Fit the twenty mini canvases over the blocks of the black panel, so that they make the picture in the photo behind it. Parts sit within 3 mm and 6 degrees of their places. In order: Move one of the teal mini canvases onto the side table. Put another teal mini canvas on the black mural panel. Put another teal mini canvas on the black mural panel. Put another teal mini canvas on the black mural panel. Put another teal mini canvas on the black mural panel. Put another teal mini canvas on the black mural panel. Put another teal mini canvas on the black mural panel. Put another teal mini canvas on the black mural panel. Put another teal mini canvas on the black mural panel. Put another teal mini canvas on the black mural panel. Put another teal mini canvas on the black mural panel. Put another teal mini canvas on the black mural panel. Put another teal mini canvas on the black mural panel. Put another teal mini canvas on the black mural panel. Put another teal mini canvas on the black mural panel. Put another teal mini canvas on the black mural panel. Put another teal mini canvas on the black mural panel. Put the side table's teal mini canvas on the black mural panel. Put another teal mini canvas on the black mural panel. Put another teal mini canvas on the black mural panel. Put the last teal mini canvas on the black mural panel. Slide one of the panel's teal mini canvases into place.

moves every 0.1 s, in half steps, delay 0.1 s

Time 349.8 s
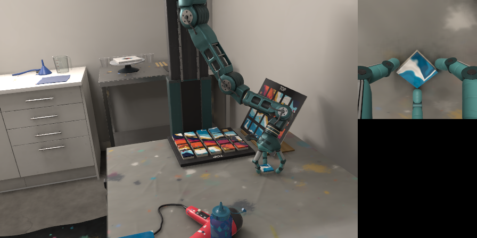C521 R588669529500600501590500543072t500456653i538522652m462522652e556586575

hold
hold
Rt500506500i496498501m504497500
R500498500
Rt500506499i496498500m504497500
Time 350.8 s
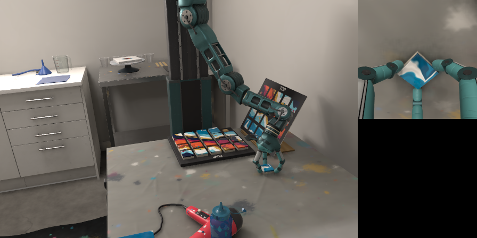C521 R588669529500600500590500543059t500464652i533519653m466519653e556586575

R500498500
R500490500e500490500
R500476500e500476500
R500466500e502464498
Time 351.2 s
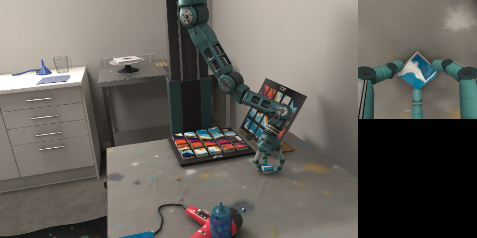C521 R588667529500600500590500543058t500464652i532519652m467519652e556586575

R500470500e502468498
R500484500e502482498
hold
hold
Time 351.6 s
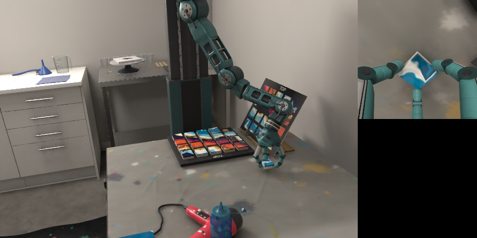C521 R588663529500600500590500543058t500464652i532519652m467519652e556580575

R500490498
R500480500
R500470502
R500464508500502500500
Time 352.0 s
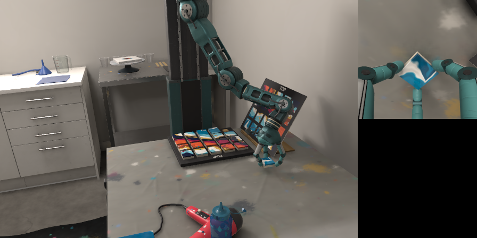C521 R588660529500600500590500543058t500464652i532519652m467519652e555580575

R505466525498510498500
R509472549497516493500
R509480573491516482500
R506482589486516467500
